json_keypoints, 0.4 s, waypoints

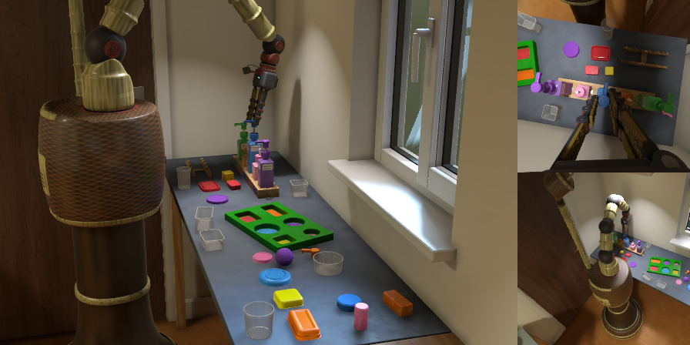R 579 148 1014, -28 -4 -96, -10 99 -1, 23. Camera -247 -2188 1633, 32 89 -32, 94 -34 0
{"arm": {"points": [613.1, 152.2, 1129.6, 581.7, 126.3, 1014.7, 577.2, 169.3, 1014.3]}}

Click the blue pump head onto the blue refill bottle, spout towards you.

{"arm": {"points": [612.8, 152.8, 1120.0, 581.2, 131.2, 1004.9, 577.6, 165.9, 1004.7]}}
